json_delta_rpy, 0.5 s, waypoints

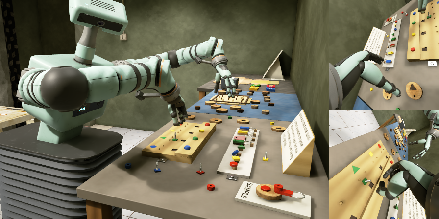R 516 -37 865, 24 -2 -97, 8 100 0, 4, tips 15 28 90, 15 52 91, 5 36 61. L 594 252 929, -1 0 -100, -71 70 0, 81, tips 13 10 103, 18 -89 104, 3 -90 105. Base. Camera 776 -846 1118, -36 91 -23, 93 37 1

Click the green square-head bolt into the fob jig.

{"right": {"position": {"x": -15.0, "y": -8.4, "z": -18.8}, "rotation": {"roll": 0.9, "pitch": 14.4, "yaw": -6.3}, "grip": 0.09, "thumb": {"thumb_x": 0.1, "thumb_y": -2.1, "thumb_z": 0.9}, "index": {"index_x": -0.1, "index_y": 1.0, "index_z": 0.1}, "middle": {"middle_x": 0.0, "middle_y": 0.2, "middle_z": 1.6}}, "left": {"position": {"x": 0.3, "y": -0.2, "z": -0.2}}}
